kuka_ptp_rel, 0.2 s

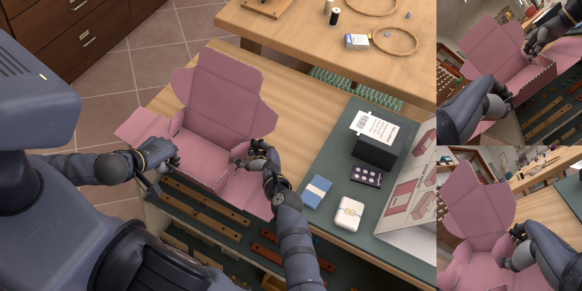R joints 25 42 -47 92 93 -15 27, 570 -96 848, 8 92 -38, 100 -8 0, 46, tips 15 18 125, 21 81 125, 4 76 126, -13 75 122, -28 75 109. L joints 19 26 -61 127 -18 -81 58, 439 39 842, 32 -5 -95, -94 14 -33, 0, tips 14 -39 124, 21 -51 126, 4 -51 125, -12 -49 121, -28 -48 109. Torso joints 687. Base. Camera -100 -395 1800, 54 30 -78, 52 -86 3

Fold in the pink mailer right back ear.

R: PTP_REL {A1 1.60, A2 0.66, A3 -2.78, A4 0.27, A5 -0.66, A6 1.99, A7 2.30}
R: GRIP(41.2)
R: SET_thumb({thumb_x -0.6, thumb_y 2.5, thumb_z 0.0})
R: SET_middle({middle_x 0.0, middle_y 3.0, middle_z -0.9})
R: SET_ring({ring_x 0.0, ring_y -3.8, ring_z 0.0})
R: SET_little({little_x 0.0, little_y -5.2, little_z 0.0})
L: PTP_REL {A1 0.04, A2 -0.02, A3 0.02, A4 0.04, A5 0.05, A6 -0.07, A7 -0.04}
